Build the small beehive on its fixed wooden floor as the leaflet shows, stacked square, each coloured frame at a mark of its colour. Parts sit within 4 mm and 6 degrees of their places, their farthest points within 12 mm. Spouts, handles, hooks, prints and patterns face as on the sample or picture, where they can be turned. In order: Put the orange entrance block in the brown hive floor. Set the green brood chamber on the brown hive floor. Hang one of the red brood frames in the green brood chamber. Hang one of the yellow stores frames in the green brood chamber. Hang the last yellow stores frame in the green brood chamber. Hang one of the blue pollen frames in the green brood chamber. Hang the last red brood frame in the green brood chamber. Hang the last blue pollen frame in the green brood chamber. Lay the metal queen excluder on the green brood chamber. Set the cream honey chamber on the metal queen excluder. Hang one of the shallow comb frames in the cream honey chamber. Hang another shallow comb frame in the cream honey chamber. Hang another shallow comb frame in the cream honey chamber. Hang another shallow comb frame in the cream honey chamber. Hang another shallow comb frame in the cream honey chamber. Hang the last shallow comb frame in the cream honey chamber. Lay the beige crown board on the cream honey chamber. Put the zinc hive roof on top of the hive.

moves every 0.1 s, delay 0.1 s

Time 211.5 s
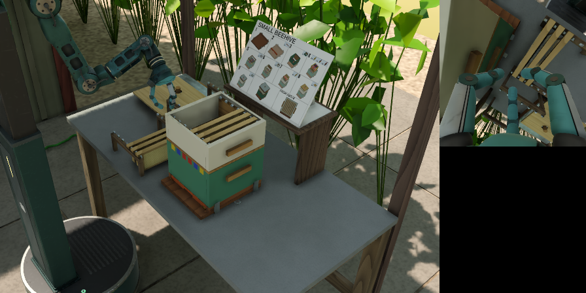C537 R448771672515597481439524576036t500474652i523513652m477513653e375741668

R472548516
R473549516
R474549516501500501500
R476545514
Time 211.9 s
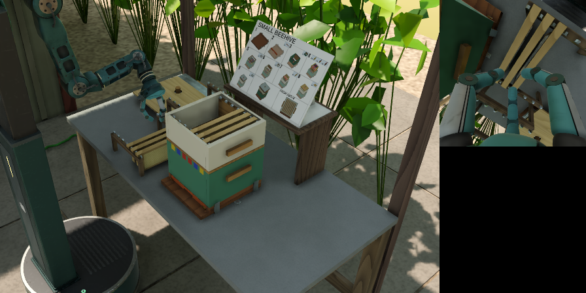C537 R436792679514597482439523576036t500474652i523513652m477513653e364743665

R480538512
R485527508
R491517505
R496507502
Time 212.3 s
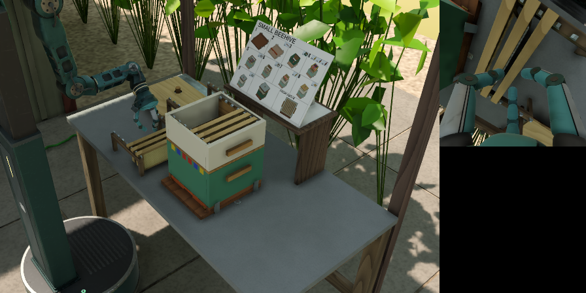C537 R429806683514597482439522576036t500474652i523513652m477513653e361744664

hold
R500500500
hold
Rt500499500
R500502500
R500506500
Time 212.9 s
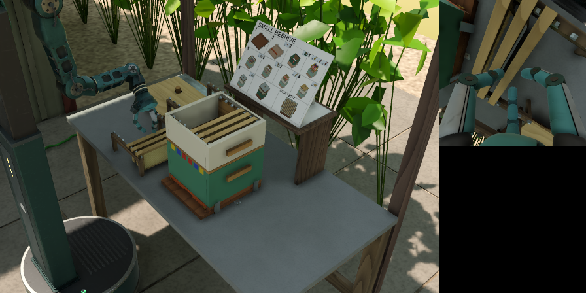C537 R428807684514598483439522576036t500474652i523513652m477513653e360744664

R500510500
R500513500
R500513500
R500511500
